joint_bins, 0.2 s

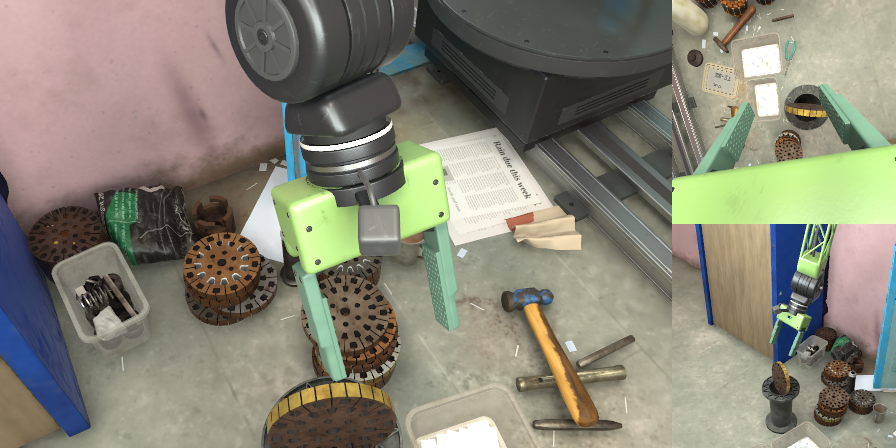R joints 3 62 107 104 25 23, 896 61 433, 29 40 -87, 80 -60 -1, 87. Torso joints 427. Camera 1135 138 880, -56 -29 -78, -47 88 0

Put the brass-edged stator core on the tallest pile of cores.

124 130 127 121 111 116 203 128
